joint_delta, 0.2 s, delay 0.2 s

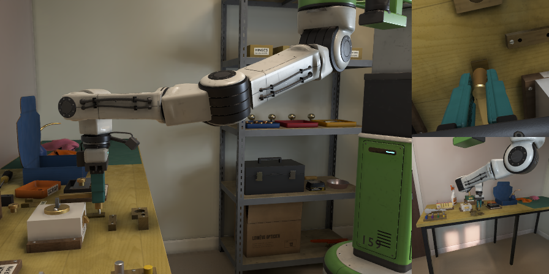R joints -9 71 84 67 -70 -88 -31, 837 -270 50, 0 0 -100, 44 90 0, 18. Torso joints 389. Base. Camera 1176 593 318, -61 -78 -13, -79 61 1

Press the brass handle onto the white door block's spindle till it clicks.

R492555476512459454504482 B500500500
